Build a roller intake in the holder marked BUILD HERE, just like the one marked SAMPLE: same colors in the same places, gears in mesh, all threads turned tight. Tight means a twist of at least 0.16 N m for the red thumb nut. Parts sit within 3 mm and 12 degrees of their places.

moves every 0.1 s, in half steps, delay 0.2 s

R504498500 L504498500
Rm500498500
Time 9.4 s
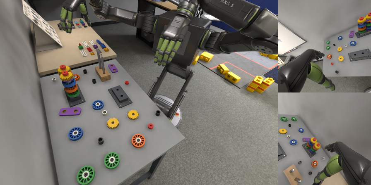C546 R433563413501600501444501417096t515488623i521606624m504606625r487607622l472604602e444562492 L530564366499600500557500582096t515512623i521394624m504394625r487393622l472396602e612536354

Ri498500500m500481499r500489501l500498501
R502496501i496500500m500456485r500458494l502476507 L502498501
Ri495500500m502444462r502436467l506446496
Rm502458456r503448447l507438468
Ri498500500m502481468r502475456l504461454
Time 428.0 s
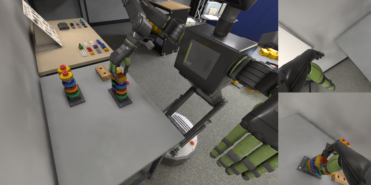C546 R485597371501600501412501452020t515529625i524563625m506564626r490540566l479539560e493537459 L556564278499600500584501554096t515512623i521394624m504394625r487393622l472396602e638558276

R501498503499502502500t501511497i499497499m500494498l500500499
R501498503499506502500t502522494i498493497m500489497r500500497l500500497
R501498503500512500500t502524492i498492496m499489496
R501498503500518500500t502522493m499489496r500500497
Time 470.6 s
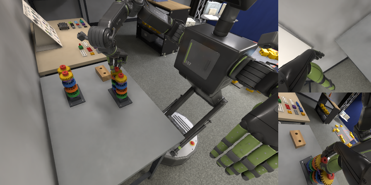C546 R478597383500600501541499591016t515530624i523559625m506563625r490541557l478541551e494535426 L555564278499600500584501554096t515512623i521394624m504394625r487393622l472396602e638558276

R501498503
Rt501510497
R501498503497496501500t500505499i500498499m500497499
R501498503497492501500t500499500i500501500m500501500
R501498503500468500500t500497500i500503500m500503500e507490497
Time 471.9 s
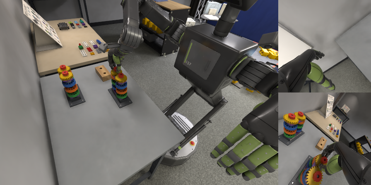C546 R478597382500600500433500574028t515525624i524567625m506569625r490540559l478540553e496530435 L556564278499600500584501554096t515512623i521394624m504394625r487393622l472396602e638558276

R503498502501394498500m501500500r500500502l500500503e496518598
R504498505500392500500r500500502
R504498505500392500500r500500502l500500502
R504498505500396500500r500500502e505550599
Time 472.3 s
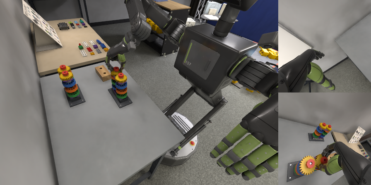C546 R479597382500600501400500502028t515525624i524568625m506569625r490540564l479539557e495531454 L556564278499600500584501554096t515512623i521394624m504394625r487393622l472396602e638558276

R502498504500400500500
R502498504500406500500
R500500504501412498500
R500498504499420497500
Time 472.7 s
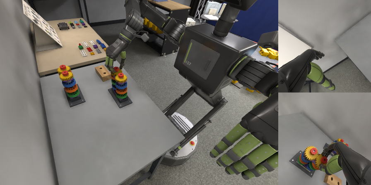C546 R480597382499600501428500431028t515525624i524568625m507569625r490540566l478539559e496542475 L556564278499600500584501554096t515512623i521394624m504394625r487393622l472396602e638558276

R498498503498450499500
hold
hold
hold
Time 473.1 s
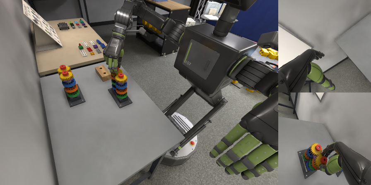C546 R479597383499600501468500405028t515525624i524568625m507569625r490540566l478539559e496550481 L555564278499600500584501554096t515512623i521394624m504394625r487393622l472396602e638558276

hold
R502498501500502500500t500505500i500496500m500495500
R502498501500506500500
R502498501500508500500i500496500m500494500
R502498501500516500500t500504500i500496500m500497500e503488499
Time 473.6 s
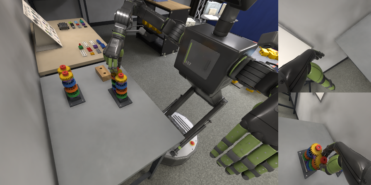C546 R479597382499600500466500406024t515527624i524566625m507566626r490540566l478539559e496550481 L555564278499600500584501554096t515512623i521394624m504394625r487393622l472396602e638558276

R502500501500540500500t500499500i500496500m500500499
R502500501500568500500i500496500
R500500500500586500500i500496500
R498498499498594499500i500496500e487466438
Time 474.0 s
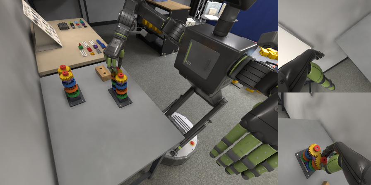C546 R479597382499600501446500416020t515528625i524561625m507565626r490540566l478539559e496547480 L555564278499600500584501554096t515512623i521394624m504394625r487393622l472396602e638558276

R498498499498600499500t500505499i499500500m499498500
R500498500499604502500t501510498i499499499m499496499r500500498l501500499
R498498499499606502500t501515496i499496498m499493498r500500497l501500497e498452393
R499498502500608500500t501513497e508452392
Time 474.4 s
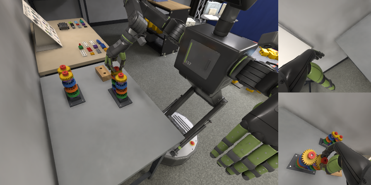C546 R479597382500600501404500473018t515529624i523559625m506565625r490540566l478539559e494540468 L556564278499600500584501554096t515512623i521394624m504394625r487393622l472396602e638558276

R498498503500608500500t501511497i499495498m500492497r500500497
R498498503500606500500r500500497l500500498e509486409
R500498504500606500500l500500498e510492419
R500498504500606500500i500496499r500500497l500501498e509498428
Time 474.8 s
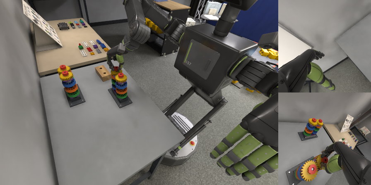C546 R478597382499600501414499551015t515532624i523558624m506566626r490540562l479539556e495531446 L556564278499600500584501554096t515512623i521394624m504394625r487393622l472396602e638558276

R500498504497606501500
R500498504497606501500t500509497i500499500m499491496r500501497l500501498
R499498506500606500500e496520469
R499498506500604500500
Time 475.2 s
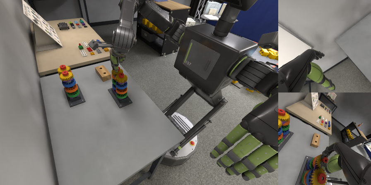C546 R478597382499600500478500598012t515533624i523555624m506565625r490540559l479540554e496531431 L556564278499600500584501554096t515512623i521394624m504394625r487393622l472396602e638558276

R502498504500574500500m500491497r500501498l500501498
R502498504498532499500
Rt499506498i500501500m500492497
Rt499505499i500501501r499502499
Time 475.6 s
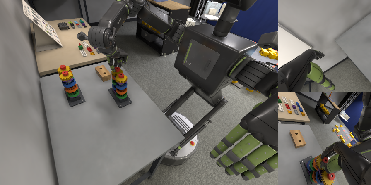C546 R478597383500600501540499591012t516533623i523555624m506565625r490541557l478541552e495535426 L555564278499600500584501554096t515512623i521394624m504394625r487393622l472396602e638558276

Rm500493498r499501500
R501498503500496500500t500503499m500497499
R501498503500492500500t500501500i500499499m500501500r501499500
R502498501500468500500t500498500i500502499m500503500
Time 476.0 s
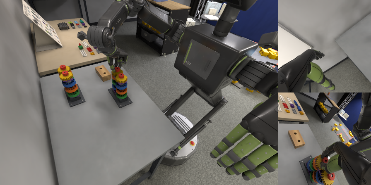C546 R478597383500600501541500591013t515532624i523557625m506565625r490543556l478542551e495535427 L556564278499600500584501554096t515512623i521394624m504394625r487393622l472396602e638558276

R500498500500436500500t500496500i500504500m500505500
R500498500500412500500i500505500e510478511
R502498501500398500500m500501500
R502498501500394500500
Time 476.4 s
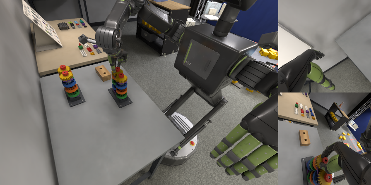C546 R478597382500600501508499600019t516530624i523559624m506569625r491542556l478542551e495534427 L556564278499600500584501554096t515512623i521394624m504394625r487393622l472396602e638558276

R502498501500394500500i500502500r500500501l500500501
R502498501500392500500i500503500e502486562
R503498502502392501500
R506498501502394501500
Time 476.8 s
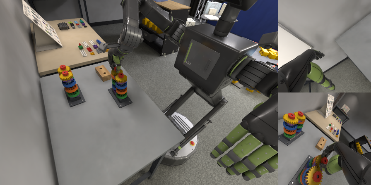C546 R478597382500600500433500574022t516528624i523562624m506569625r491542556l478542551e496530435 L556564278499600500584501554096t515512623i521394624m504394625r487393622l472396602e638558276

R503498502500394500500
R502498504500394500500e498532607
R502498504500392500500
R504498505500396500500
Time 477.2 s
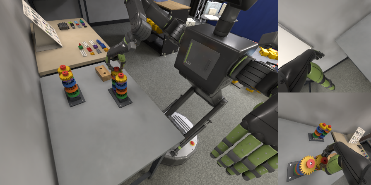C546 R479597382500600501400500502023t516528624i523564624m506569625r491542557l478542552e495531453 L556564278499600500584501554096t515512623i521394624m504394625r487393622l472396602e638558276

R503498507501400498500e508554587
R501498506499406497500
R501498503498412499500t499499500i500502501r499499502l500500501
R499498502498420499500t499498500i501503501r499499506l501498505
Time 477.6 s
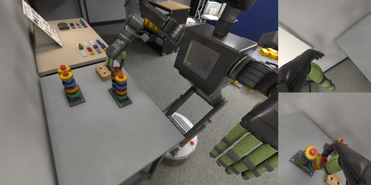C546 R479597382499600502428501431023t516528624i523564624m506569625r491542557l478542552e496542474 L556564278499600500584501554096t515512623i521394624m504394625r487393622l472396602e638558276

R498498503498450499500l500499503
R499498502498482499500l500499502
Ri500501500r500500502l500500502
Rt500499500r500500502
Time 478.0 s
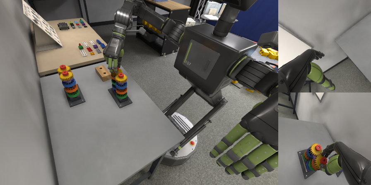C546 R479597382499600500468500405026t515526624i524567625m506569625r490541562l478540555e496550481 L555564278499600500584501554096t515512623i521394624m504394625r487393622l472396602e638558276

Rt500504501i500496501m500495500r500500503l501499504
R501500503500502500500e503492499
R501500503500506500500t500504500i500495500m500495500
R502498501500510500500t500501500i500493500m500499500
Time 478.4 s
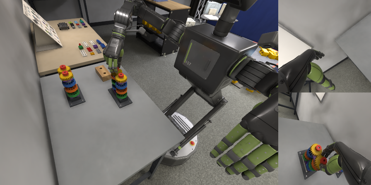C546 R479597382499600500468500405024t515527624i524566626m506566625r490540565l479539558e496550481 L556564278499600500584501554096t515512623i521394624m504394625r487393622l472396602e638558276

R502498501500514500500i500493499
R502498501500538500500i500494500
R502500501500566500500t500504499i499498499m500498499
R500500500500582500500t501509498i499497499m500496499r500500499l500500499
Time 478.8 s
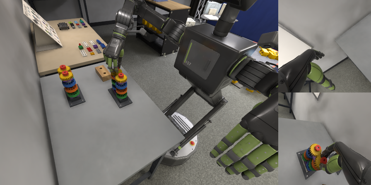C546 R479597382500600500458500409019t515527625i524559626m506565626r490541566l479539559e496548481 L555564278499600500584501554096t515512623i521394624m504394625r487393622l472396602e638558276

R498498499500590500500t502514496i499496498m500493497r500500497l500500497e486468442
R498498499500596500500t502513496i499496498m499492497l501500497
R498498499498602499500t501510497r500500497
R497498501497606501500t501511497i499496499r500500497l501501498e497452397
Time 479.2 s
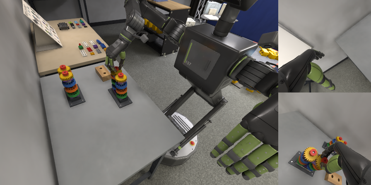C546 R479597382500600501413500452014t515531624i524557625m507565625r490541564l479539558e495542473 L556564278499600500584501554096t515512623i521394624m504394625r487393622l472396602e638558276

R499498502500608500500m500492497l501500498e508450392
R499498502500608500500r500500497l500500498
R498498503500608500500m500491497r500500497l500500498e506482405
R499498506500606500500
